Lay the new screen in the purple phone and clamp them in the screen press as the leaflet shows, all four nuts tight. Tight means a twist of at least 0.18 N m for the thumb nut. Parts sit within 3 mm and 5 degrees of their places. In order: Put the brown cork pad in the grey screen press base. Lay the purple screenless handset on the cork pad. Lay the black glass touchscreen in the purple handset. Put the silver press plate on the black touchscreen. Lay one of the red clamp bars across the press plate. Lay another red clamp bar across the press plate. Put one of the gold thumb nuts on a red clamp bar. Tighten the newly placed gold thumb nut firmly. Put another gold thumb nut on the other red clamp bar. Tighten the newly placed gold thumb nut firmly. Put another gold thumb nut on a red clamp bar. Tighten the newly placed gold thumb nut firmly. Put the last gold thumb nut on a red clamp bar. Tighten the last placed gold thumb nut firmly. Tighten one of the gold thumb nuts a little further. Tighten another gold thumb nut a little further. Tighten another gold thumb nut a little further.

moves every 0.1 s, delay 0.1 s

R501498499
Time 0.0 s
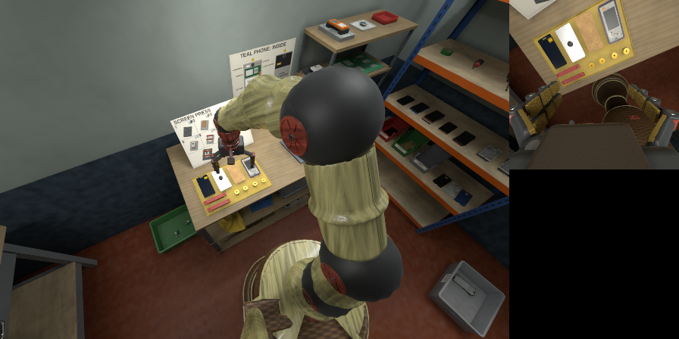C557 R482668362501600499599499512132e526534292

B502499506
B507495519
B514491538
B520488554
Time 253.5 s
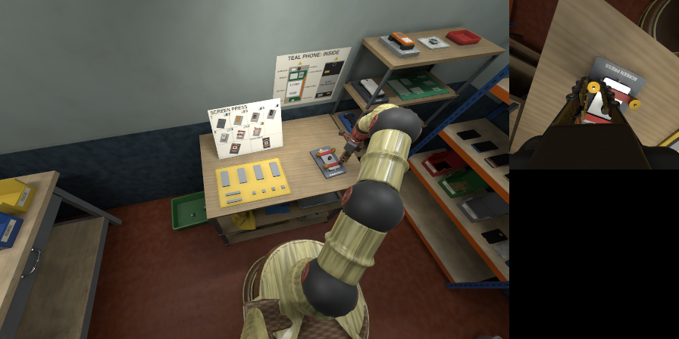C557 R630721411500600499430499429024e593586339

hold
R499498499500513500500
R498498499500533500500
R499498499500550500500
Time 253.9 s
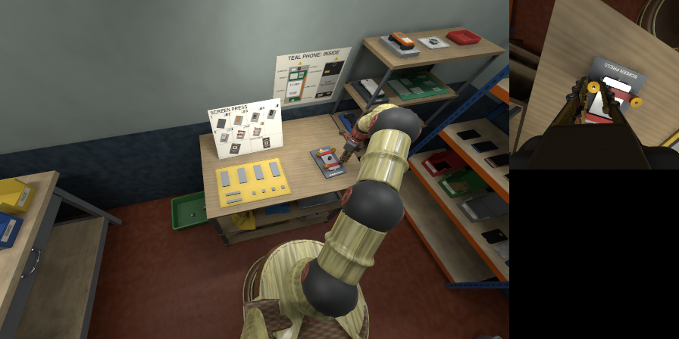C557 R630721411500600499423499437024e593586339

R499498498501557500500
R499498497501547500500
R498498497500527500500
hold
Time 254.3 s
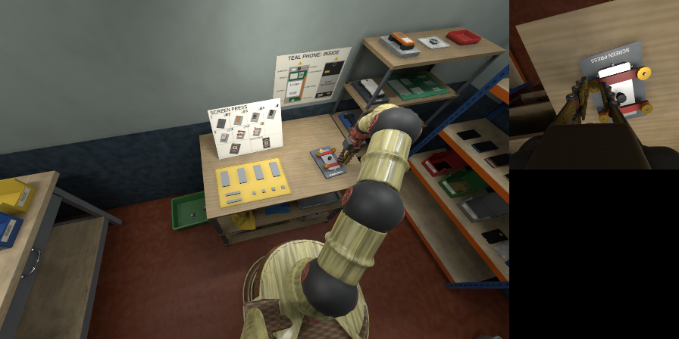C557 R630721411500600500400500497024e593585338

hold
hold
R499498499500501500510
hold
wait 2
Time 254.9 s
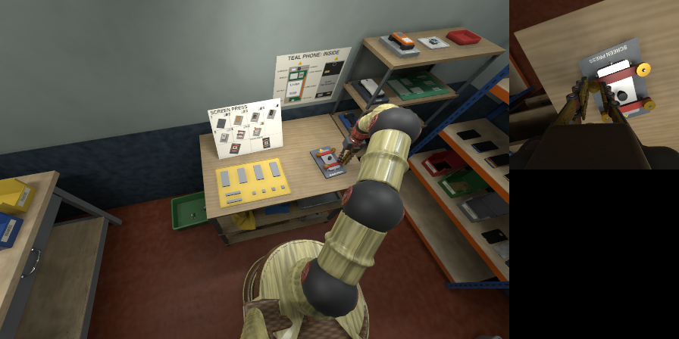C557 R630721411500600499400500500024e593586339

hold
R499498499
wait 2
R499490499
R499483499501498500500
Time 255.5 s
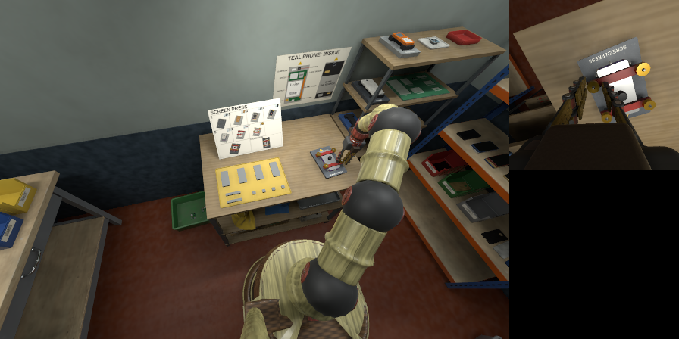C557 R630721411500600499400500501034e593586339

R497482500501487500500
R494488500500474500500
R491493503500465500500
R490495504500461500500
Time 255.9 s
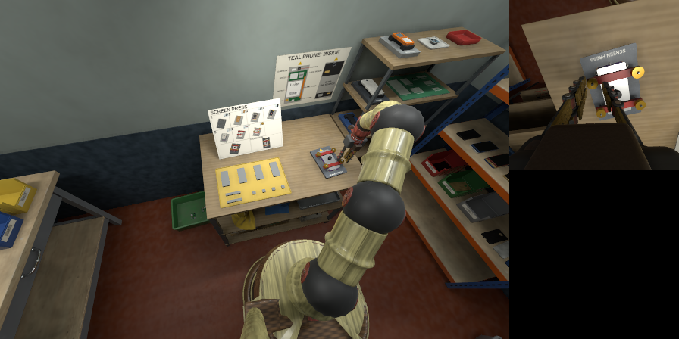C557 R629716412500600499401500484034e592582338

R490497503500458500500
R490497503500455500500
R490497502500453500500
R490497503500452500500
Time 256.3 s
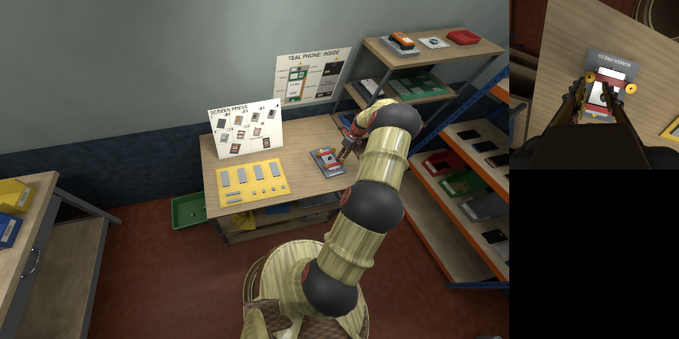C557 R625715413500600499426499433034e590582338

R490497503500451500500
R490498503500450500500
R490498503500448500500
R489498502500447500500
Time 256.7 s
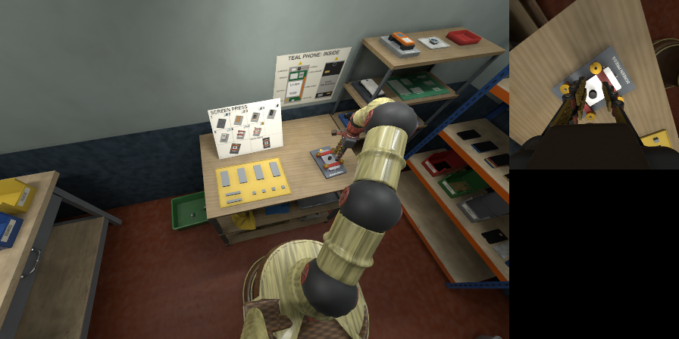C557 R621715415500600499484499401034e588582339

R489498503500446500500
R489498503500445500500
R490498503500444500500
R490498503500444500500
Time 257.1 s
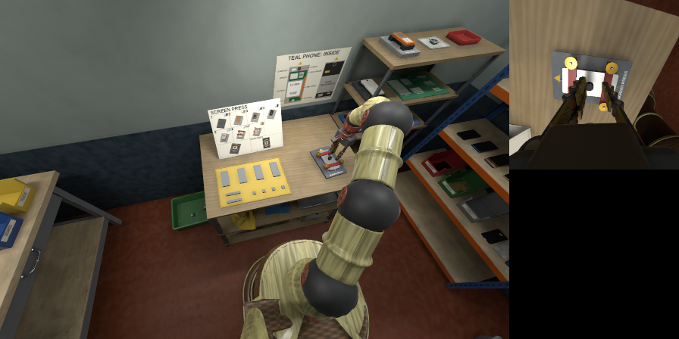C557 R618715416500600499556499417034e586582340

R490498503500444500500
R490498503500444500500
R490498502500443500500
R489498502500444500500
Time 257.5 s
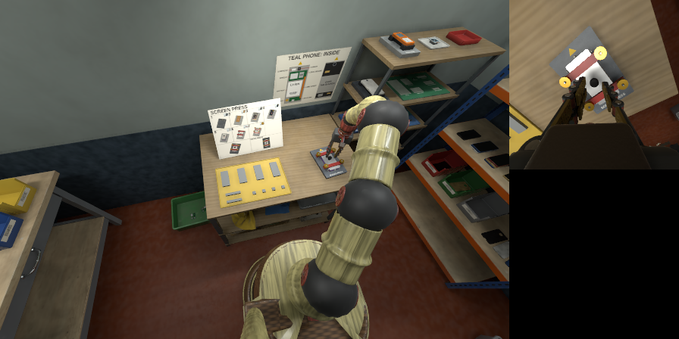C557 R614715418500600499598500480034e584582341

R489498503500444500500
R490498503500445500500
R490498503500445500500
R490498503500446500500
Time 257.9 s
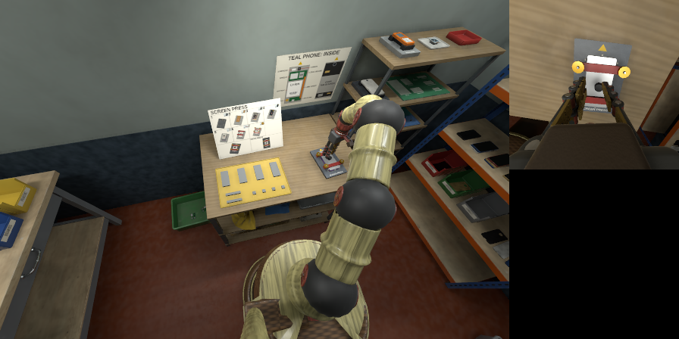C557 R610715419500600499584500554034e582582341

R489498503500447500500
R490498503500448500500
R490498503500449501500
R490498503500451501500
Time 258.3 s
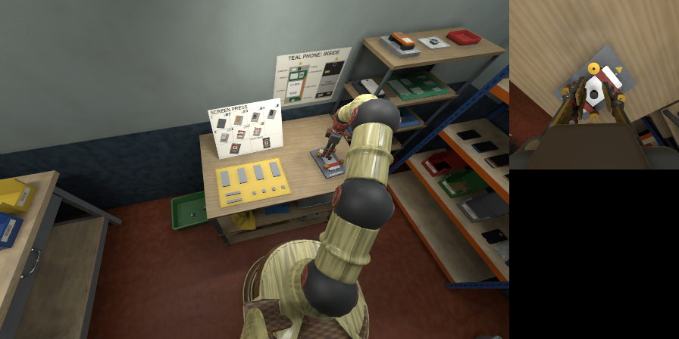C557 R606715421500600499526501597034e580582342

R489498502501452500500
R489498502501454500500
R489498502500456500500
R490498503500458500500
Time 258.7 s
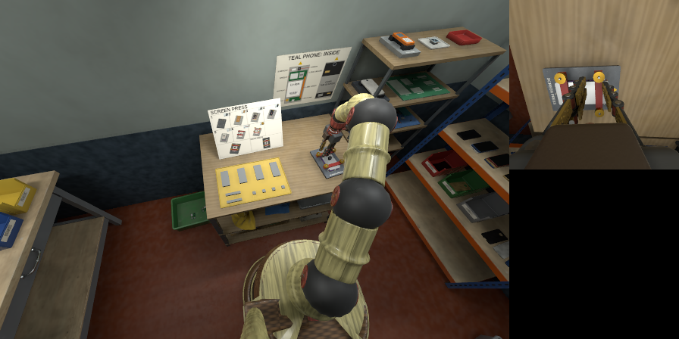C557 R602715422500600499460501592034e578582343

R490498503500460500500
R491498503500464500500
R493498501500477500500
hold
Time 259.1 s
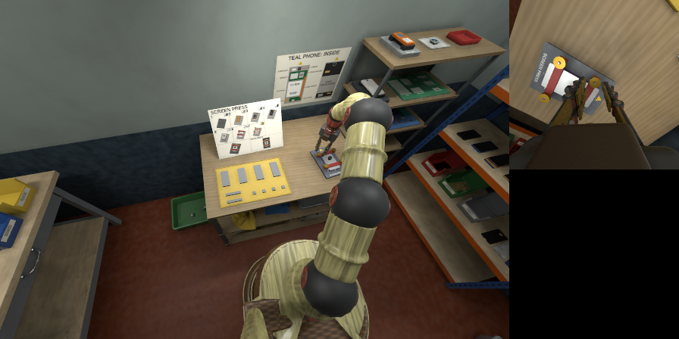C557 R599715424500600499418501557034e576582344

R499498499
hold
hold
R500504498
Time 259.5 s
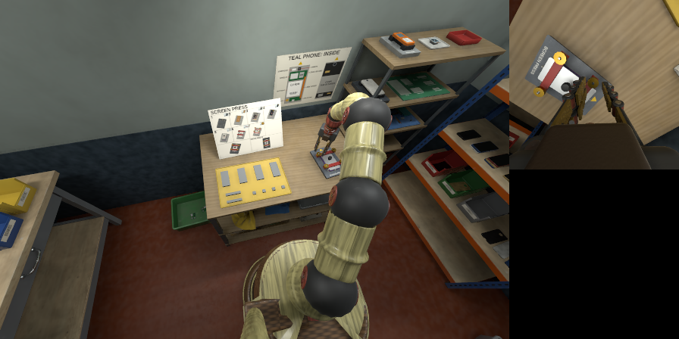C557 R598715424500600499414501550034e576582344

R500509498
R500513497
R499511499
R499507499
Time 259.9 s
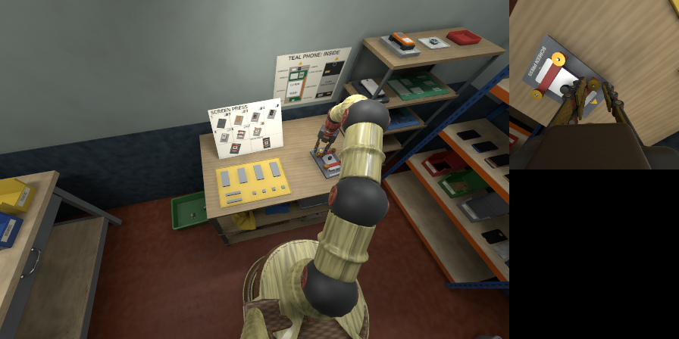C557 R599719424500600499414501550034e576585345

Re501503506
hold
hold
hold
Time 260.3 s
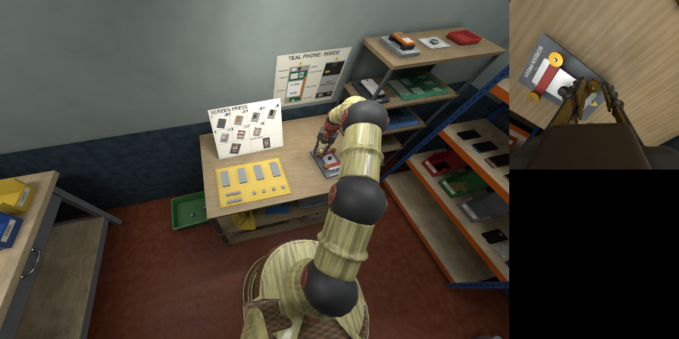C557 R598721424500600499414501550034e576585346

R499498498500500500481
hold
hold
hold
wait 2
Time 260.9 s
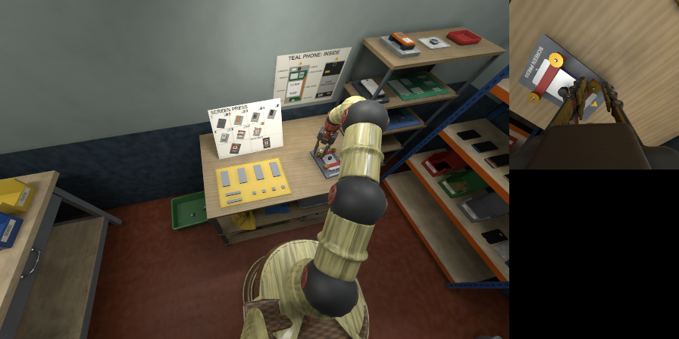C557 R598721424500600499414501550030e576585346

hold
hold
hold
hold
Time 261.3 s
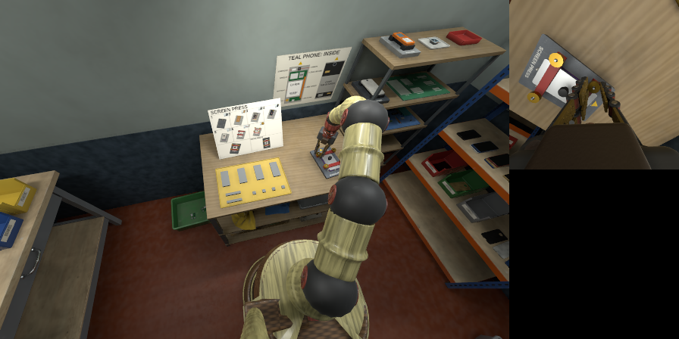C557 R598721424500600499414501551024e576585346

R499497499501512500500
R500497500501533500500
R500498500500550500500
R500497500500557500500
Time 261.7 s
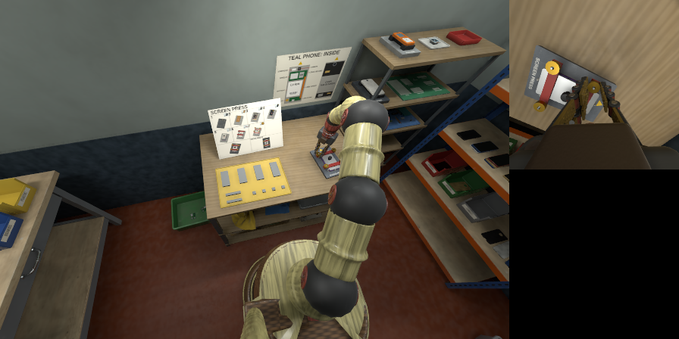C557 R598721424500600499431501573024e576585346

R500497499500558500500
R500498499500558500500
R500498499500558500500
R500498499500558500500
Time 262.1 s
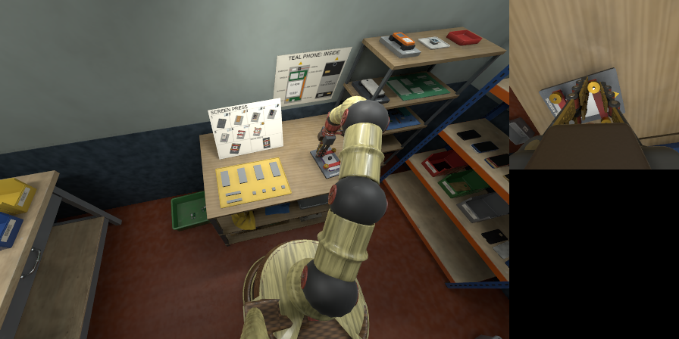C557 R599721424500600499504501600024e577586346

R500498498500558500500
R500498498500559500500
R500497498500559500500
R500498498500558500500
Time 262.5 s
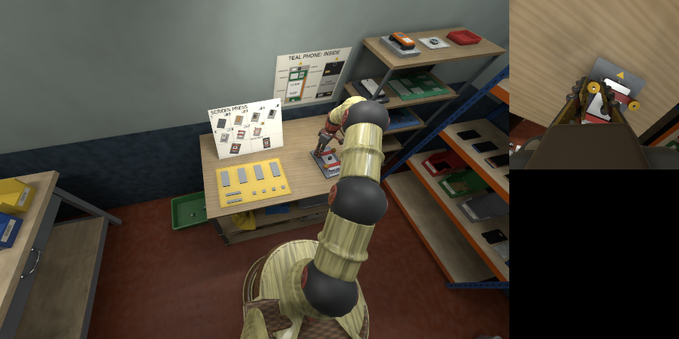C557 R599721424500600499575501566024e577586345

R500498498500558500500
R500497498499558500500
R499497497499558500500
R499497497500559500500
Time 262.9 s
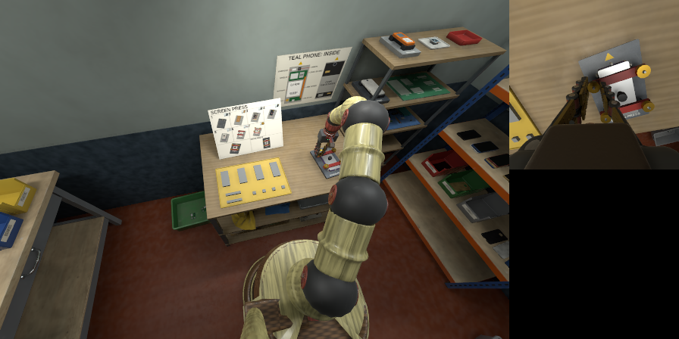C557 R599721424500600499600500493024e577586345

R499497498500559500500
R499498498500559500500
R499498499500559500500
R500498499500559500500
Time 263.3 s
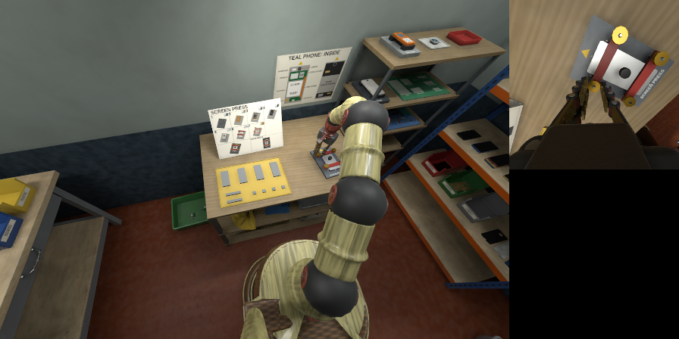C557 R599721424500600499565499424024e577585345

R500498499500548500500
R500498498500527500500
hold
hold
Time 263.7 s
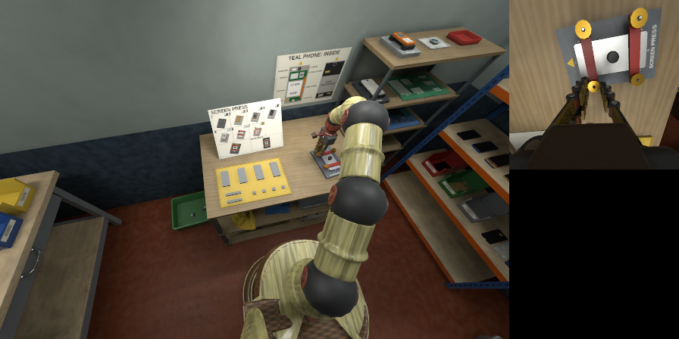C557 R599721424499600499519499402024e577585345

hold
R500498498500524499500
R500498498500545499500
R499498498500558500500
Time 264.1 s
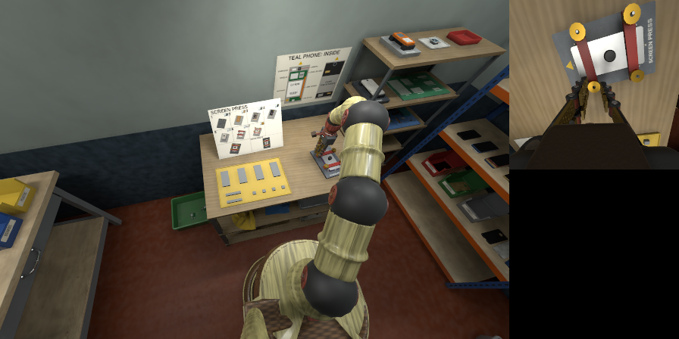C557 R599721424500600499500499400025e577585345

R499498499500554500500
R499498499500536500500
R500498498500516500500
R500498497
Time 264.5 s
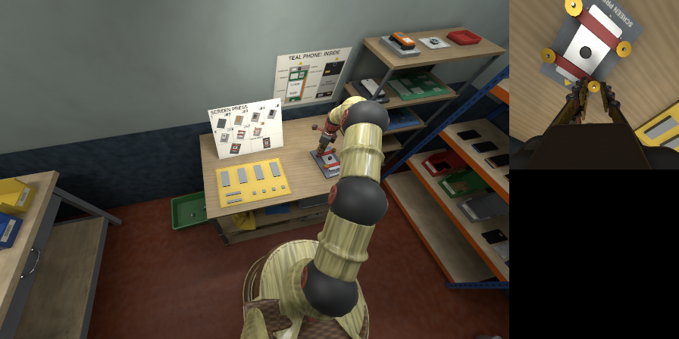C557 R599721424500600499445499417024e577585345

hold
hold
R500498497499502500510
hold
hold
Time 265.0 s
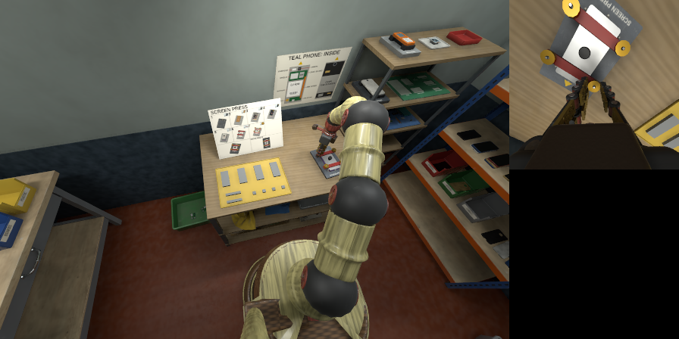C557 R599721424500600499443499418024e577585345

hold
hold
hold
hold
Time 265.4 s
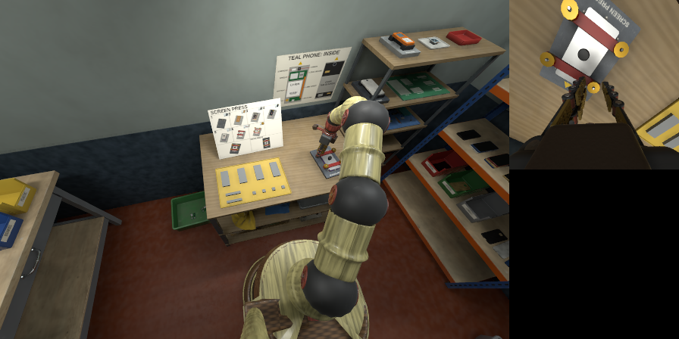C557 R599721424499600499442499418034e577585345

hold
hold
R499498499
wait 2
R499490499
R500483499501497500500
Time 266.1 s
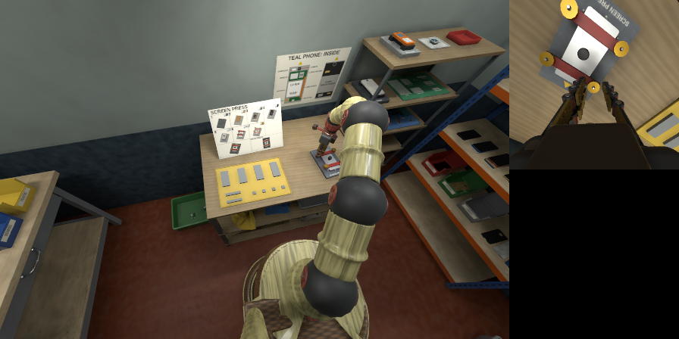C557 R599721424500600499442499418034e576586346

R503481501501485500500
R506488500500471500500
R508493502500461500500
R509496503500456500500
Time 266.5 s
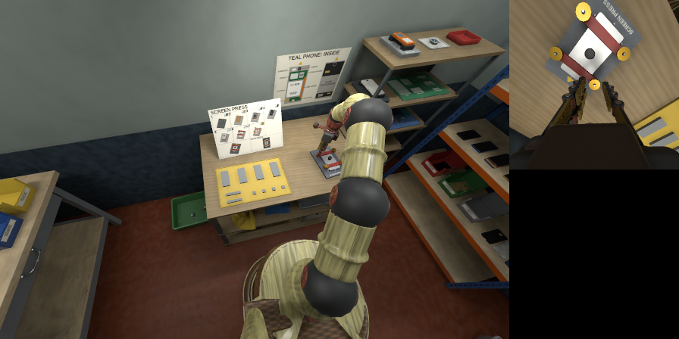C557 R600716424500600499459499409034e577583344

R509497503500453500500
R510497502500450499500
R510497501500447499500
R510497502500445500500
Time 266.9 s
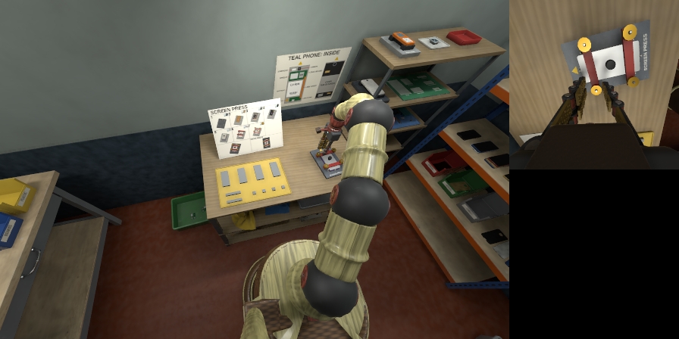C557 R604715426500600499522499402034e578584344

R510498503500444500500
R510498503500443500500
R509498502500442500500
R509497502501441500500
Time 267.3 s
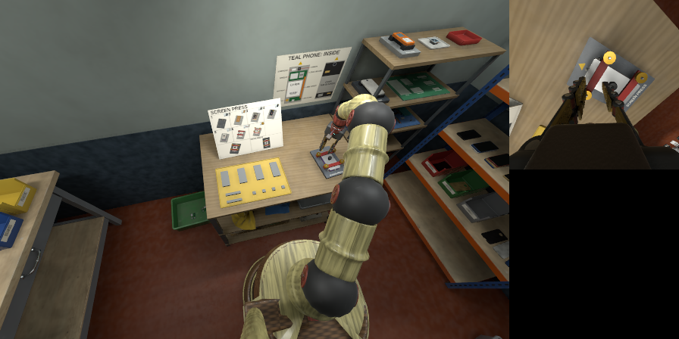C557 R608715427500600498584499445034e581587345

R509498502501441500500
R510498502500441500500
R510499502500442499500
R510498503501442500500
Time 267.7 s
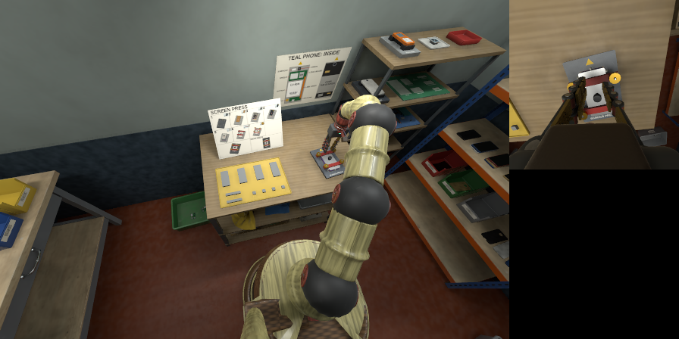C557 R612715428500600499597501523034e583588346

R509498502501443500500
R509497502500444500500
R509498502500446499500
R510498503500448500500
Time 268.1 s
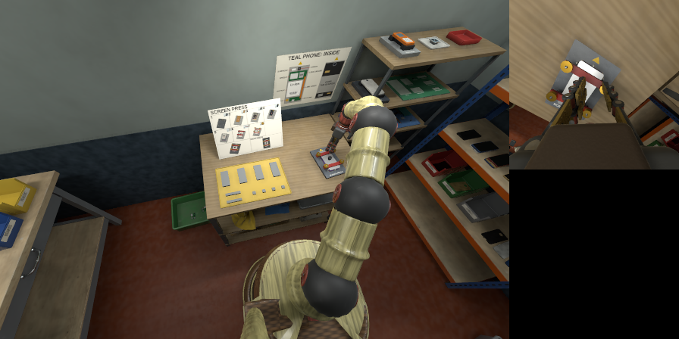C557 R616715430500600499552501585034e585591346

R510498503501451500500
R510498502501453500500
R509499501501456500500
R509498502500461500500
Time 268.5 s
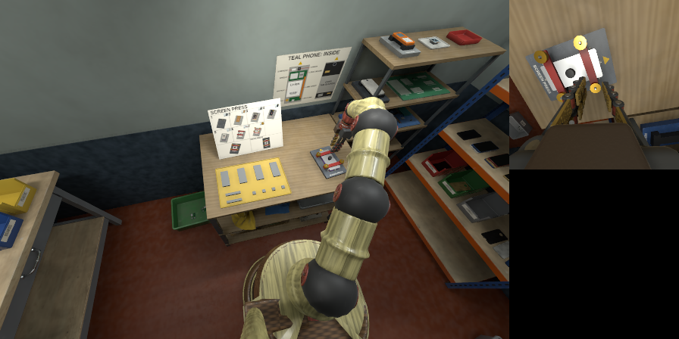C557 R620715431500600499486501599034e587593346

R506497502500475499500
hold
hold
hold
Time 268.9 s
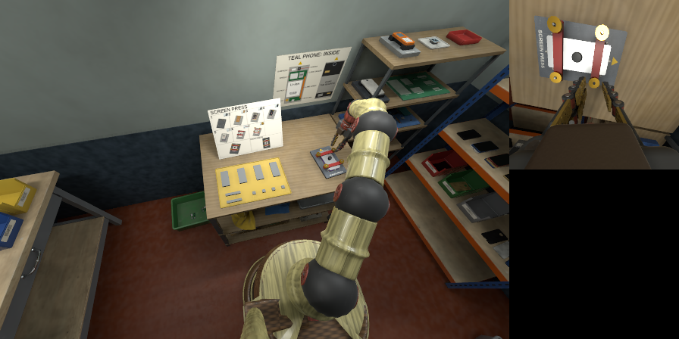C557 R623715432500600499450501587034e588595347

hold
R499502498
R499506498
R499509498
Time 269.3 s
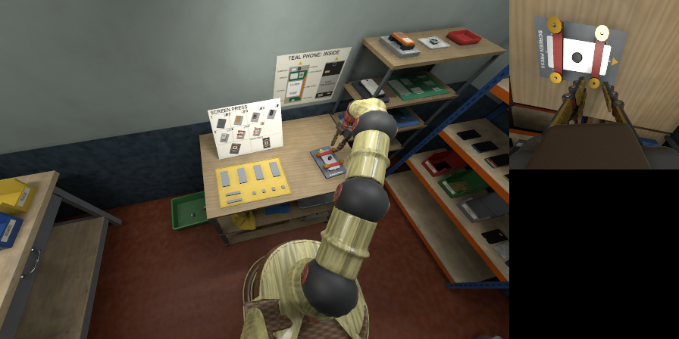C557 R623715432500600499451501587034e588595347

R499508499
R499507499
R499507499
hold
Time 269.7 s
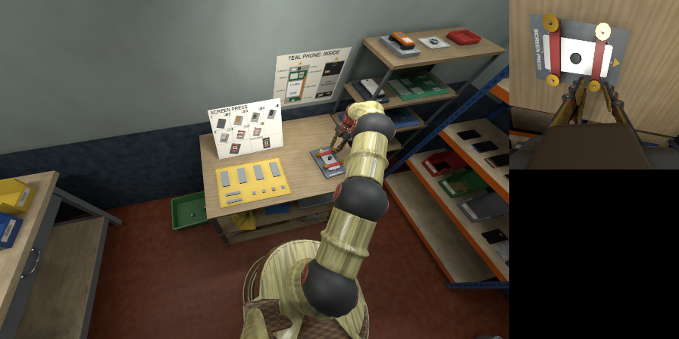C557 R623719432500600499451501587034e588598348

hold
hold
hold
hold
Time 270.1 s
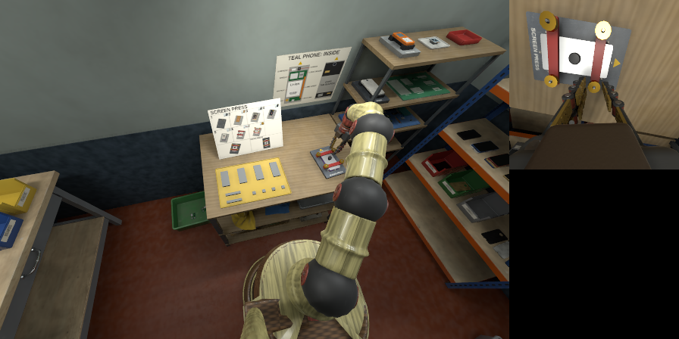C557 R623721432500600499451501587034e588599348

R499498499500500500481
hold
hold
hold
hold
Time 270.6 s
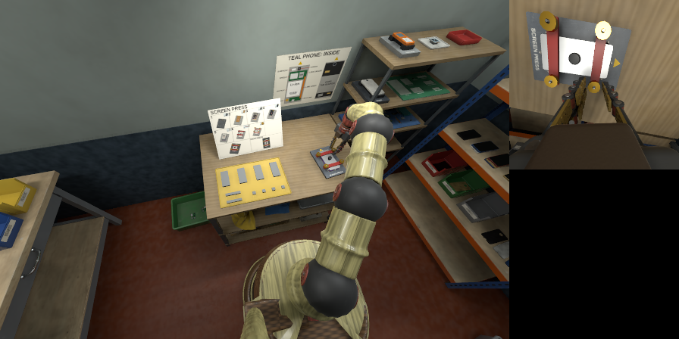C557 R623721432500600499451501587034e589599348

hold
hold
hold
hold
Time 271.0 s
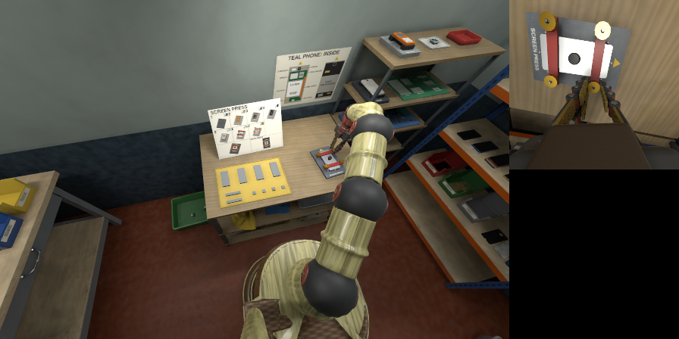C557 R623721432500600499451501587025e589599348

hold
R499498498500512500500
R499498498500533500500
R500498498500551500500
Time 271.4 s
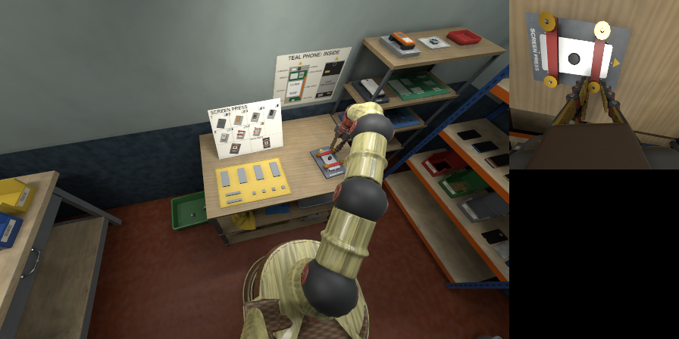C557 R623721432500600499455501589024e589599348

R500498498500558500500
R500498498500559500500
R500498498500559500500
R500498497500559500500
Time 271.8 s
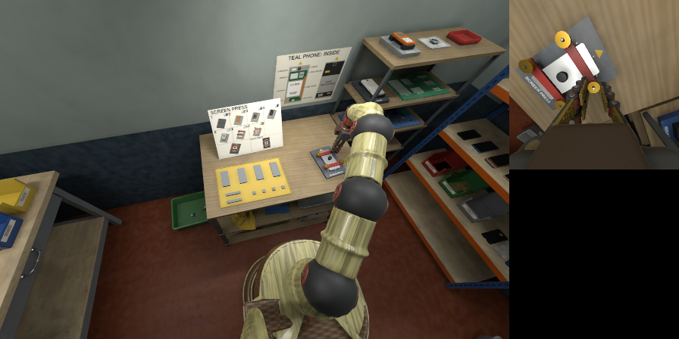C557 R623721432500600499527501596024e589599348

R500498497500559500500
R499498497500558500500
R499498497500558500500
R499498497500559500500
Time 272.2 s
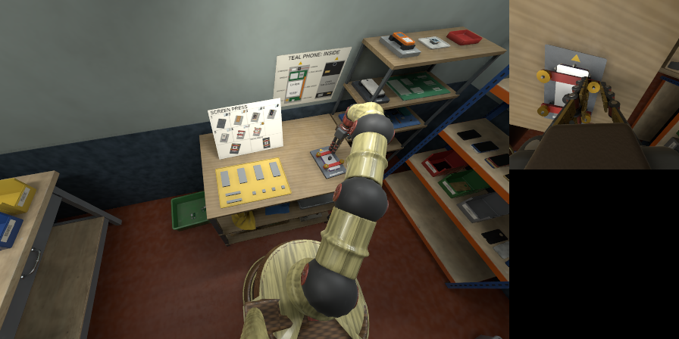C557 R623721432500600499588501548024e589599348

R499498497500559500500
R499498497500559500500
R499498497500559500500
R499498497499559500500
